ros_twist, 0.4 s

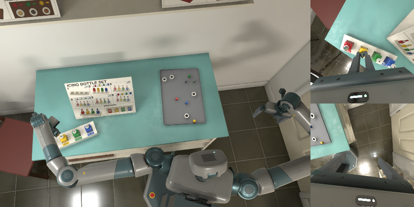R 480 -319 320, 0 0 -100, 0 -100 0, 128. L 93 878 149, 0 0 -100, 94 -34 0, 17. Base. Camera -121 212 1659, 36 8 -93, 27 -96 2

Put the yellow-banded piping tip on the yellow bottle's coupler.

right_twist: {linear: {x: 0.000, y: 0.000, z: 0.000}, angular: {x: 0.00, y: 0.00, z: 0.00}}
right_gripper: {position: 0.128}
left_twist: {linear: {x: 0.002, y: -0.004, z: 0.000}, angular: {x: 0.00, y: 0.00, z: 0.00}}
left_gripper: {position: 0.000}
cmd_vel: {linear: {x: 0.000, y: 0.000}, angular: {z: 0.000}}
